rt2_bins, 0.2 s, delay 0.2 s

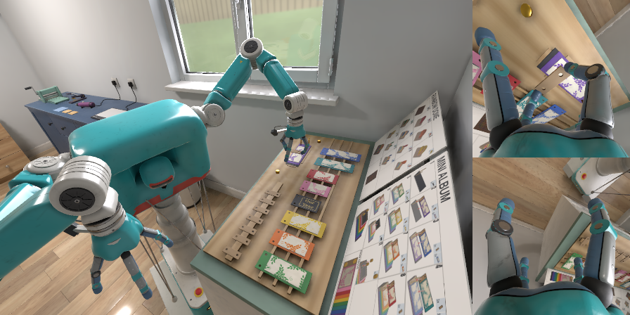R 456 -163 208, -1 -1 -100, 0 100 -1, 126, tips 0 -73 123, 72 0 123, 0 72 123, -72 0 123. L 282 520 78, 0 0 -100, -94 -34 0, 55, tips 0 35 123, 91 0 113, 0 -34 123, -92 0 112. Base. Camera 814 -109 611, -70 44 -56, 60 79 -13

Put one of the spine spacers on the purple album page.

0 128 128 128 128 128 128 0 128 128 128 128 128 128 128 128 128 128 128 128 114 163 128 128 128 128 174 128 128 128 128 128 128 128 128 128 128 128 128 128 128 128
